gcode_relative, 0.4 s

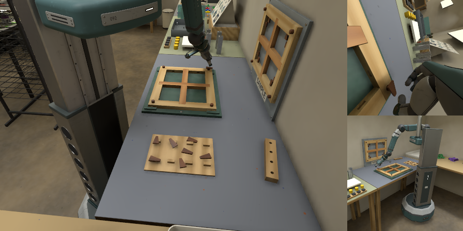R 120 646 868, 46 29 -84, -53 85 1, 15, tips 17 26 106, 17 68 108, 6 44 74. Base. Camera 586 -389 1366, -45 65 -62, 82 58 1

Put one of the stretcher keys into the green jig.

G91 G1 X0.2 Y-0.2 Z1.6 A0.1 B0.1 C0.2 S20.3
M100 (thumb) 0.1 -6.2 9.0
M100 (index) -2.1 7.8 11.1
